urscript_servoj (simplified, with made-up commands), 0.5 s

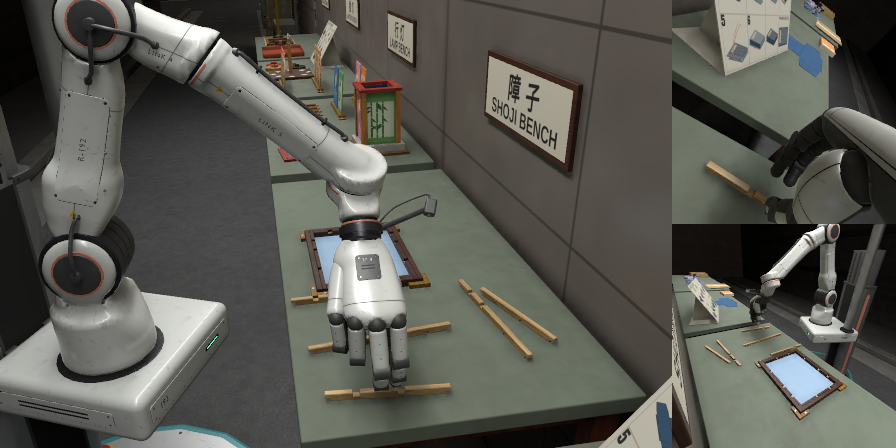R joints -22 8 124 -63 68 102, 520 41 61, 2 2 -100, 33 -94 -1, 24, tips 22 44 177, 33 90 178, 9 89 178, -14 57 94, -30 55 85. Torso joints 322. Camera 680 -669 634, -28 87 -42, 96 29 -4
servoj([-0.3780, 0.1415, 2.1611, -1.1037, 1.1832, 1.7802])
rq_move(209)
set_thumb([0.022, 0.044, 0.177])
set_index([0.033, 0.090, 0.178])
set_middle([0.009, 0.089, 0.178])
set_ring([-0.014, 0.057, 0.094])
set_little([-0.030, 0.055, 0.085])
set_torso([0.322])

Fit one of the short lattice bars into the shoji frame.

servoj([-0.3785, 0.1491, 2.1654, -1.1063, 1.1752, 1.7945])
set_index([0.033, 0.090, 0.177])
set_middle([0.009, 0.090, 0.178])
